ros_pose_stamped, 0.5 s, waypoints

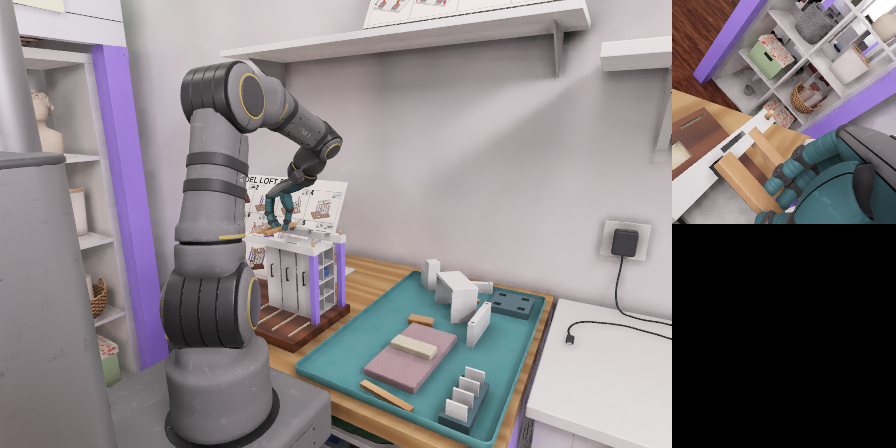R 421 203 203, -1 2 -100, -4 100 2, 11, tips 13 27 104, 20 51 105, 5 50 106. Base. Camera -245 -390 438, 80 54 -26, 55 -83 -2
pose: {position: {x: 0.4209, y: 0.2032, z: 0.2033}, orientation: {x: 0.018, y: -1.000, z: -0.009, w: 0.005}}
gripper: {position: 0.0109}
thumb: {thumb_x: 0.0125, thumb_y: 0.0273, thumb_z: 0.1044}
index: {index_x: 0.0198, index_y: 0.0513, index_z: 0.1051}
middle: {middle_x: 0.0051, middle_y: 0.0503, middle_z: 0.1055}
base: {forward: 0.0000, left: 0.0000, turn_left: 0.000}

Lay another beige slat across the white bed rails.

pose: {position: {x: 0.4207, y: 0.2035, z: 0.1932}, orientation: {x: 0.018, y: -1.000, z: -0.009, w: 0.005}}
gripper: {position: 0.0000}
thumb: {thumb_x: 0.0124, thumb_y: 0.0312, thumb_z: 0.1034}
index: {index_x: 0.0197, index_y: 0.0499, index_z: 0.1044}
middle: {middle_x: 0.0053, middle_y: 0.0477, middle_z: 0.1041}
